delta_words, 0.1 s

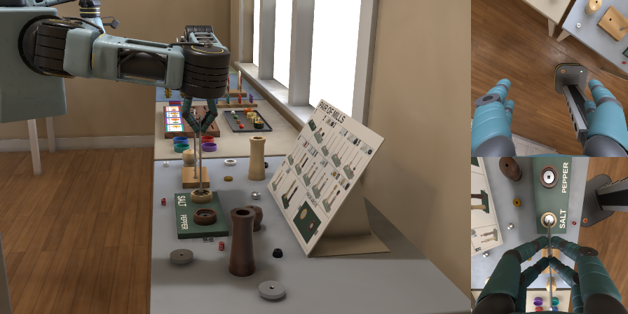R -91 323 1261, 0 100 0, -99 0 -15, 1, tips 19 -9 131, 19 9 131, -19 5 131, -19 -7 131. L -439 201 1567, 0 100 0, 62 0 -79, 112, tips 19 66 131, 19 -66 131, -19 -66 131, -19 66 131. Base. Camera 542, 0 31 95, 100 -1 0

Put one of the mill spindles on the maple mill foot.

R down 3 close 1t500506498i500491496m500493497r500507497 L right 0 B500500500
